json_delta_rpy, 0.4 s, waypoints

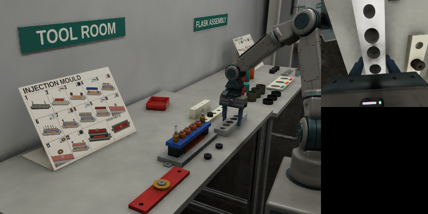R 414 -253 23, 0 1 -100, 100 -8 0, 58. Base. Camera 48 1138 566, 44 -84 -32, -89 -46 0

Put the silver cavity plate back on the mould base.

{"arm": {"position": {"x": -0.2, "y": 1.1, "z": 14.4}, "grip": 0.43}, "base": {"forward": 0.2, "left": 0.0, "turn_left": 0.0}}
